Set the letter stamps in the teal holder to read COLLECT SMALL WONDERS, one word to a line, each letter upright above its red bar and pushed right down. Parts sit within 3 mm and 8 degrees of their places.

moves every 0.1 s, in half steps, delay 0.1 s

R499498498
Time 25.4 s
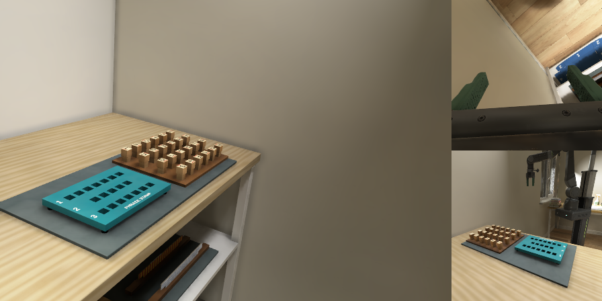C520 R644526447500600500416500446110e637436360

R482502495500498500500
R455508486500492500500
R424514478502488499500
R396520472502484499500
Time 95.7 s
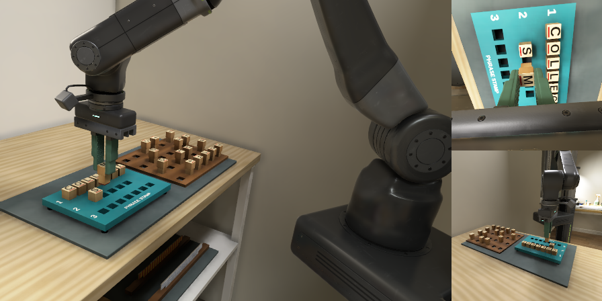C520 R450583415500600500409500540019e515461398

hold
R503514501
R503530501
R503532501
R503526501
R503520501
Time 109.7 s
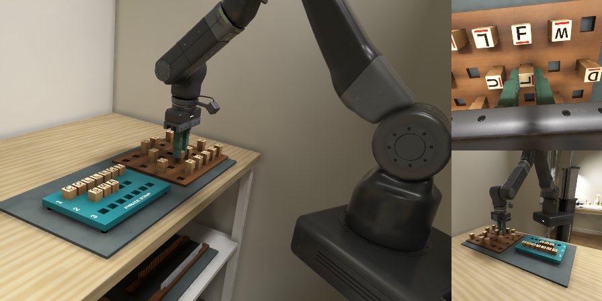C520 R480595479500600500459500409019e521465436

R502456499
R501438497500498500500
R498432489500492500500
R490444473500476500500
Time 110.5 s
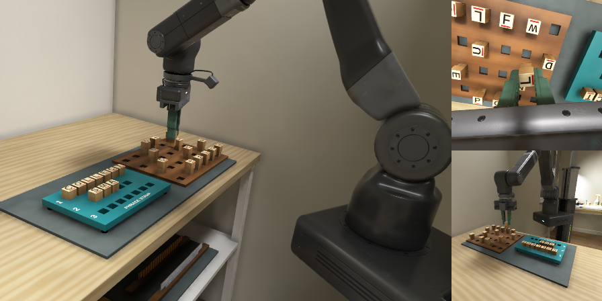C520 R474579467500600501494501400019e527456426

R456500405498418501500
R456498405498418501500
R456500405498420501500
R458502404500420500500
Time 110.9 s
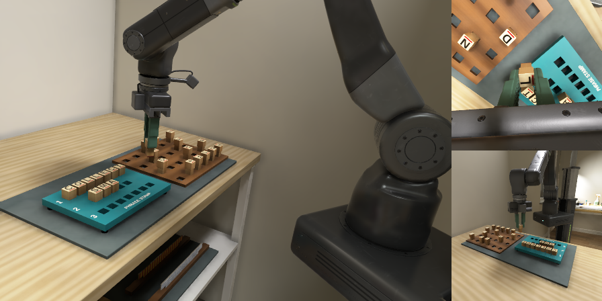C520 R464579446500600500553500415019e524456415

R458508408500422500500
R466516424498436501500
R477520446498454501500
R490512473498474501500
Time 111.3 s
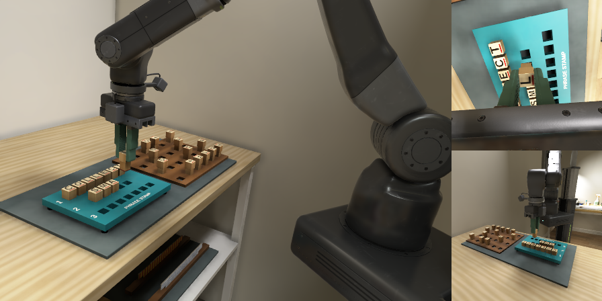C520 R456582428500600500588500453019e519458406

R497502492
R503498501500500500500
hold
R502500499
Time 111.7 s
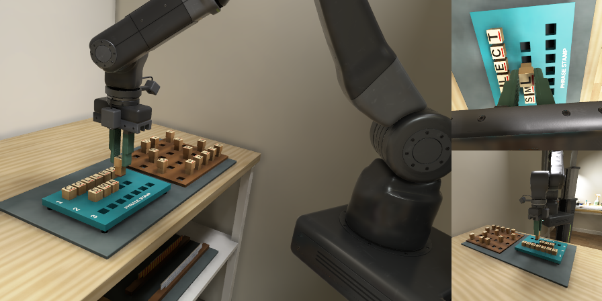C520 R455583426500600500591500459019e517459404

R502502499
R503514501
R503528501
R503532501
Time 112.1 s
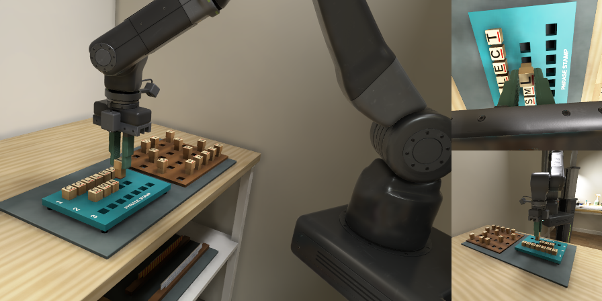C520 R455585426500600500591500459019e516460404

R502526499
R502520499
R503518501
R503520501
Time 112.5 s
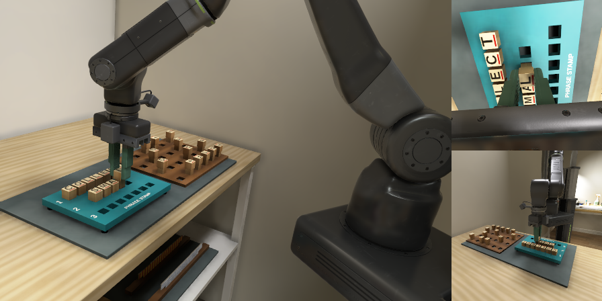C520 R455590426500600500591500459019e513463404

R502528499
R502530499
R502528499
R502522499
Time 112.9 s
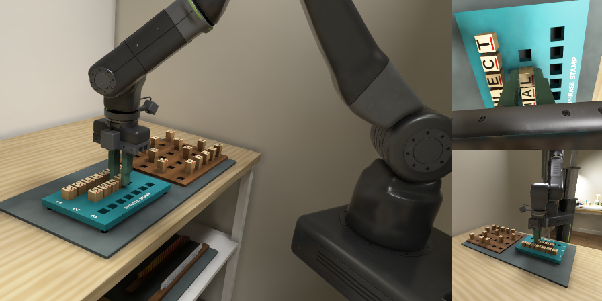C520 R455595426500600500591500459019e511465405

R502516499
hold
hold
R502508499500500500510
R502500499500500500514
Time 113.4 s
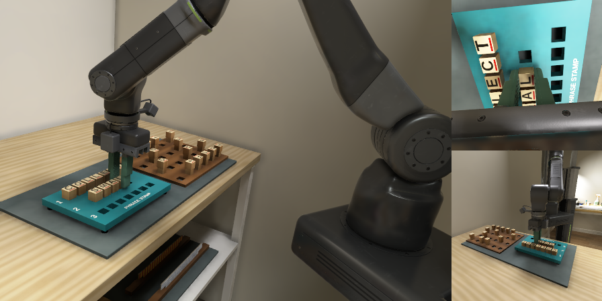C520 R455595426500600500591500459019e510466405

R502498499
hold
hold
R503494501
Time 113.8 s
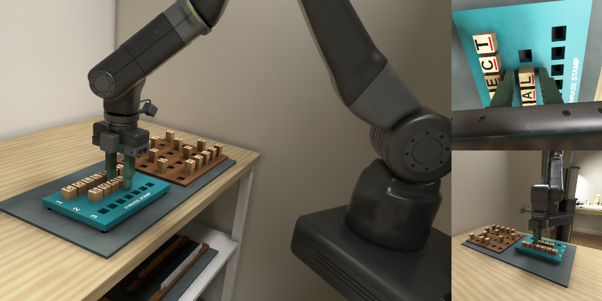C520 R454595426500600500591500459033e510466404

R503476501
R503456501
R507454503
R511464510
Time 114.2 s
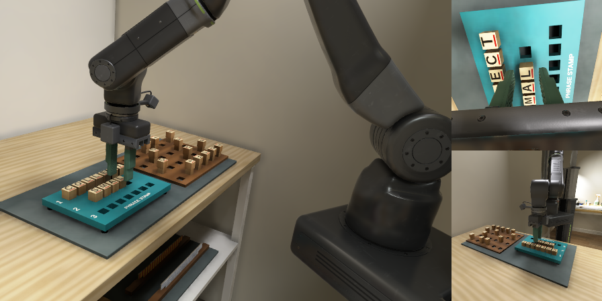C520 R455589426500600500591500459033e513463404

R523476528
R538482549
R560490576
R574496593
